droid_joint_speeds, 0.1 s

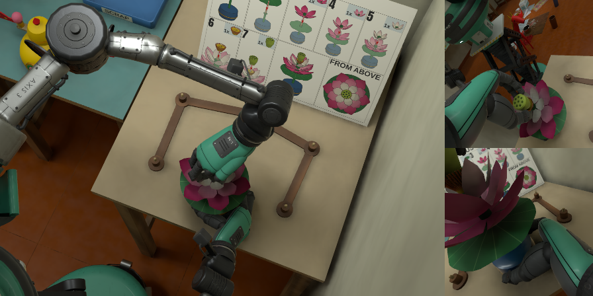R joints 42 4 -70 68 64 -18 40, 442 246 28, -28 80 -53, 95 32 -1, 84, tips 16 -4 124, 24 96 126, 7 96 125, -10 43 56, -22 42 51. L joints 105 47 -109 79 128 -105 -129, 439 254 210, 0 0 -100, 95 32 0, 32, tips 15 -23 124, 24 -70 125, 6 -71 125, -10 -43 57, -22 -41 51. Torso joints 300. Base. Camera 378 -141 1343, 7 35 -93, 99 -17 1

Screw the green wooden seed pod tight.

[0.05, -0.01, -0.05, -0.06, 0.19, 0.05, -0.17, 0.27, 0.000, 0.000, 0.000, 0.000, 0.000, 0.000, 0.000, 0.000, 0.000, 0.000, 0.000, 0.000, 0.000, 0.000, 0.000, -0.04, 0.66, 0.14, 0.40, 0.27, 0.89, 1.53, 0.66, 0.000, 0.000, 0.000, 0.000, 0.000, 0.000, 0.000, 0.000, 0.000, 0.001, 0.009, 0.017, 0.000, 0.000, 0.000, 0.001, 0.000, 0.000, 0.00]
